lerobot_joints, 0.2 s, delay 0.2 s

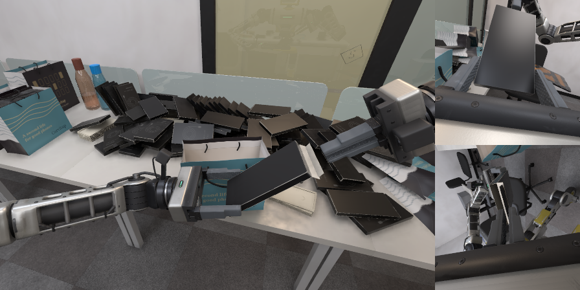R joints 63 39 -40 95 -68 89 -136, 440 -86 317, -14 79 -60, 10 -59 -80, 7. L joints 37 56 -64 105 -3 39 -120, 413 65 209, 18 -97 14, -98 -18 0, 86. Torso joints 385. Camera 125 23 525, 79 22 -58, 26 -96 0
{"right_j1.pos": 63.3, "right_j2.pos": 38.5, "right_j3.pos": -39.7, "right_j4.pos": 95.4, "right_j5.pos": -67.9, "right_j6.pos": 88.7, "right_j7.pos": -135.9, "right_grip.pos": 6, "left_j1.pos": 37.4, "left_j2.pos": 55.5, "left_j3.pos": -64.1, "left_j4.pos": 104.9, "left_j5.pos": -3.5, "left_j6.pos": 38.7, "left_j7.pos": -119.6, "left_grip.pos": 78, "t1.pos": 385.2}

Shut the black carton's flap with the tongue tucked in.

{"right_j1.pos": 51.3, "right_j2.pos": 39.4, "right_j3.pos": -32.4, "right_j4.pos": 93.8, "right_j5.pos": -59.0, "right_j6.pos": 82.6, "right_j7.pos": -145.5, "right_grip.pos": 8, "left_j1.pos": 37.3, "left_j2.pos": 55.5, "left_j3.pos": -64.0, "left_j4.pos": 104.9, "left_j5.pos": -3.4, "left_j6.pos": 38.7, "left_j7.pos": -119.7, "left_grip.pos": 74, "t1.pos": 385.2}
